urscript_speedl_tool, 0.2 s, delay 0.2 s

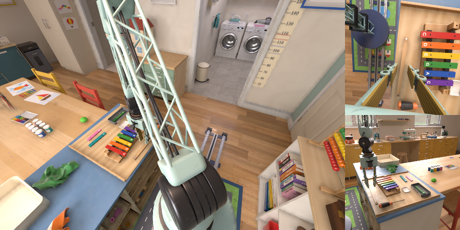R -201 790 580, 0 100 0, -88 0 48, 39. Camera 1648, 0 69 72, 100 0 0

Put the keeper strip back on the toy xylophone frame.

speedl(in_tool([0.003, 0.001, 0.038, 0.00, -0.01, 0.03]), a=5)
rq_move(198)
